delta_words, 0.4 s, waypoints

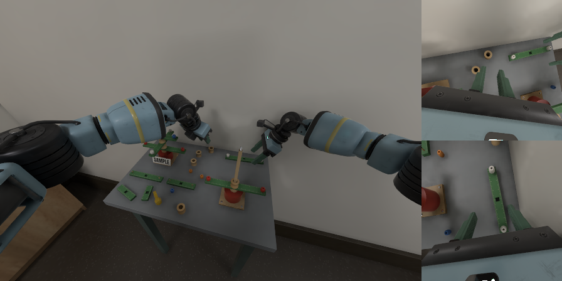R 195 442 452, -49 87 9, 20 1 98, 69. L -27 372 479, 31 87 39, 79 -1 -61, 26. Base. Head 0 38. Camera 1298, 0 62 79, 100 0 0

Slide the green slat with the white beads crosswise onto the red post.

R left 1 down 40 tipaway 0 L right 0
